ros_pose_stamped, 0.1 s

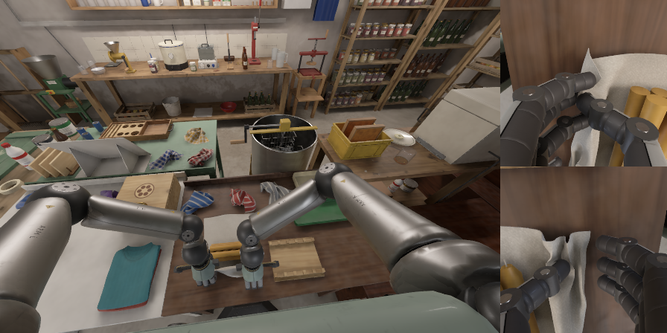R 279 -34 20, -6 -1 -100, -100 -1 6, 26, tips 0 -23 144, 23 21 147, 0 21 146, -23 21 147. L 293 136 48, -8 0 -100, 100 0 -8, 0, tips 0 2 142, 23 2 143, 0 -13 148, -23 2 142. Base. Camera 135 -8 816, 68 -8 -73, -11 -99 0
right_pose: {position: {x: 0.2787, y: -0.0342, z: 0.0203}, orientation: {x: 0.711, y: -0.702, z: -0.016, w: 0.026}}
right_gripper: {position: 0.0255}
right_thumb: {thumb_x: 0.0000, thumb_y: -0.0225, thumb_z: 0.1445}
right_index: {index_x: 0.0230, index_y: 0.0207, index_z: 0.1467}
right_middle: {middle_x: 0.0000, middle_y: 0.0207, middle_z: 0.1464}
right_ring: {ring_x: -0.0230, ring_y: 0.0206, ring_z: 0.1470}
left_pose: {position: {x: 0.2926, y: 0.1364, z: 0.0478}, orientation: {x: -0.706, y: -0.707, z: 0.029, w: 0.029}}
left_gripper: {position: 0.0000}
left_thumb: {thumb_x: 0.0000, thumb_y: 0.0021, thumb_z: 0.1416}
left_index: {index_x: 0.0230, index_y: 0.0017, index_z: 0.1428}
left_middle: {middle_x: 0.0000, middle_y: -0.0130, middle_z: 0.1481}
left_ring: {ring_x: -0.0230, ring_y: 0.0023, ring_z: 0.1425}
base: {forward: 0.0000, left: 0.0000, turn_left: 0.000}

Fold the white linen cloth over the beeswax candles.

right_pose: {position: {x: 0.2775, y: -0.0345, z: 0.0177}, orientation: {x: 0.711, y: -0.702, z: -0.016, w: 0.026}}
right_gripper: {position: 0.0257}
right_thumb: {thumb_x: 0.0000, thumb_y: -0.0223, thumb_z: 0.1445}
right_index: {index_x: 0.0230, index_y: 0.0206, index_z: 0.1467}
right_middle: {middle_x: 0.0000, middle_y: 0.0208, middle_z: 0.1463}
right_ring: {ring_x: -0.0230, ring_y: 0.0205, ring_z: 0.1470}
left_thumb: {thumb_x: 0.0000, thumb_y: -0.0084, thumb_z: 0.1355}
left_index: {index_x: 0.0230, index_y: 0.0015, index_z: 0.1428}
left_middle: {middle_x: 0.0000, middle_y: 0.0033, middle_z: 0.1419}
left_ring: {ring_x: -0.0230, ring_y: 0.0019, ring_z: 0.1420}
base: {forward: 0.0001, left: 0.0000, turn_left: 0.000}
